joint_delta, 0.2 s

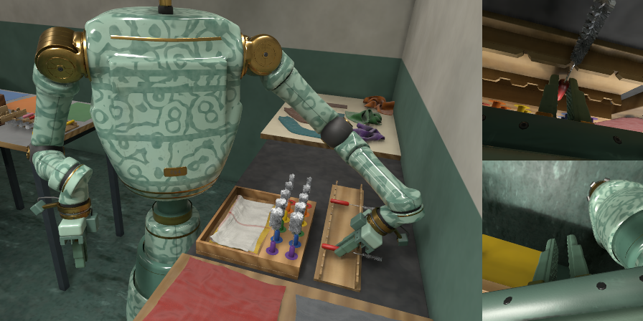R joints -19 20 -13 134 147 123 75, 247 -237 46, 13 -1 -99, -99 9 -13, 15. L joints 18 48 -18 69 123 -124 94, 330 411 31, -33 -49 -81, 83 -55 0, 13. Torso joints 405. Base. Camera 987 -77 646, -86 26 -43, 27 96 5

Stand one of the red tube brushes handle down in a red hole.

L498518496525524495521496 B500500500
